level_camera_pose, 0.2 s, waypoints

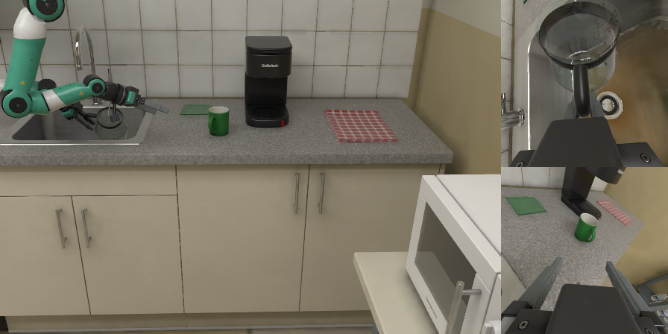R -314 596 1674, 75 50 44, 62 -30 -72, 80. L -638 747 1920, 45 75 48, -1 54 -84, 17. Base. Camera 1644, 1 44 90, 100 -1 0
R422649668575550544562470428080 L341687730545575548499554416017 B500500500

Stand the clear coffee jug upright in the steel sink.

R422649669 L341691725547579538510538408000
